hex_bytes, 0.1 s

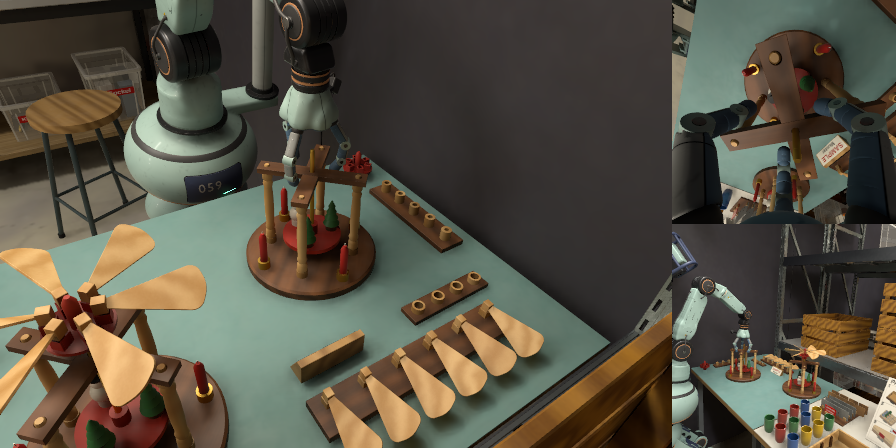R -33 436 717, -3 100 5, 57 6 -82, 75, tips 0 -43 146, 40 23 147, -40 23 147. Base. Camera 1432, 2 62 78, 100 -4 0

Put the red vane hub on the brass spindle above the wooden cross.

80080080080080080081F800800800800800800800800800800800800
